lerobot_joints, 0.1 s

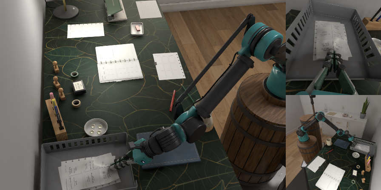R joints -85 53 132 -33 50 45, 396 865 25, 47 60 -64, 79 -62 0, 1. Camera -154 1241 1109, 51 -47 -72, -66 -75 3
{"j1.pos": -85.0, "j2.pos": 53.5, "j3.pos": 131.8, "j4.pos": -32.9, "j5.pos": 50.0, "j6.pos": 45.4, "grip.pos": 1}

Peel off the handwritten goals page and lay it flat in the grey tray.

{"j1.pos": -85.0, "j2.pos": 53.5, "j3.pos": 131.8, "j4.pos": -32.7, "j5.pos": 50.2, "j6.pos": 45.2, "grip.pos": 30}
